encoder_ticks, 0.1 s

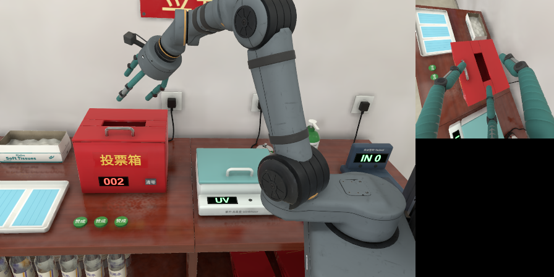R joints -13 51 19 94 16 29 70, 679 -270 359, 64 -29 -71, 49 -56 67, 93. Torso joints 770. Camera 276 561 736, 17 -84 -51, -97 -23 5
1904,2626,2260,3122,2225,2380,2839,93,770

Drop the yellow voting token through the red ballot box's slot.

1904,2633,2227,3126,2199,2419,2845,96,770
